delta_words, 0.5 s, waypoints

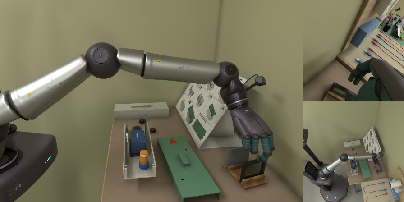R 295 349 510, 16 99 5, 31 0 -95, 25, tips 15 27 124, 24 67 126, 6 66 126, -10 40 66, -21 39 59. Base. Camera 455, 0 35 93, 100 0 0

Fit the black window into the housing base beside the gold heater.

R right 1 down 35 cw 1 close 20t500509500i500488500m500488500r500500500l500500500
